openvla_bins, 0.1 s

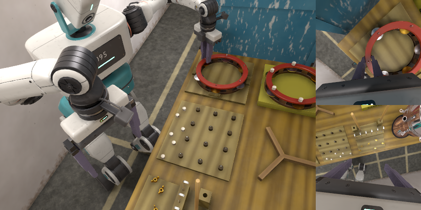R -102 110 580, 11 64 76, -69 60 -40, 128. L 233 -225 1167, 11 64 76, 56 59 -58, 22. Base. Camera 820, -11 -64 -76

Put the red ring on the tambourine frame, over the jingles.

128 128 128 128 128 128 255 128 128 128 128 128 128 69 128 128 128
